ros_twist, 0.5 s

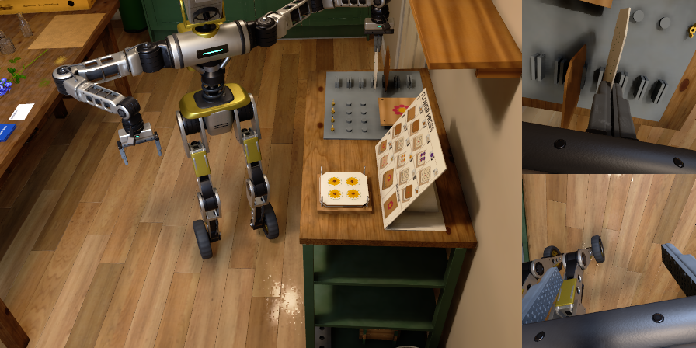R 299 -340 124, 0 0 -100, 0 -100 0, 110. L 132 662 229, 0 0 -100, -42 -91 0, 0. Base. Camera 1783 -289 1253, -72 18 -67, 31 95 -8

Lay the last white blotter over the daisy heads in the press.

right_twist: {linear: {x: 0.000, y: 0.000, z: 0.000}, angular: {x: 0.00, y: 0.00, z: 0.00}}
right_gripper: {position: 0.110}
left_twist: {linear: {x: 0.210, y: -0.109, z: 0.009}, angular: {x: 0.00, y: 0.00, z: 0.00}}
left_gripper: {position: 0.000}
cmd_vel: {linear: {x: 0.000, y: 0.000}, angular: {z: 0.000}}
